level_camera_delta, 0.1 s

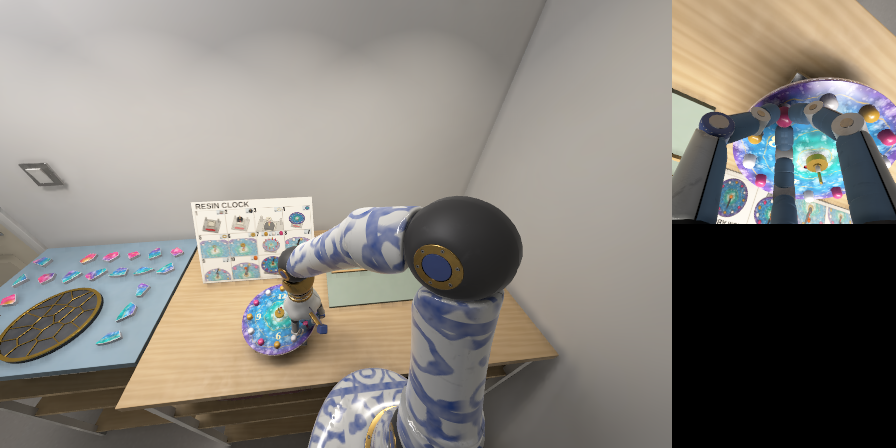R -85 610 306, -1 100 0, -99 -1 -12, 11, tips 0 -13 146, 11 7 146, -12 7 146. Base. Camera 704, 0 64 77, 100 0 0

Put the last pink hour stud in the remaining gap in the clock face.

R499506501500500500489t500510495i489493493m514492492 B500500500
